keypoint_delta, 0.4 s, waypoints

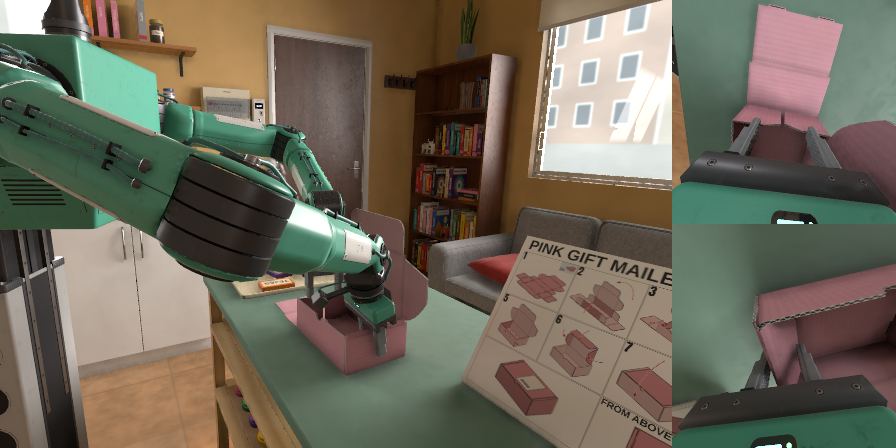R 80 394 713, 16 96 23, -50 -13 86, 36. L -25 353 893, 1 100 0, 86 -1 51, 67. Base. Camera 436, 0 21 98, 100 -1 0

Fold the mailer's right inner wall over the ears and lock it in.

R481521502538481505555496476 L499510500496500498503500502 B500500500
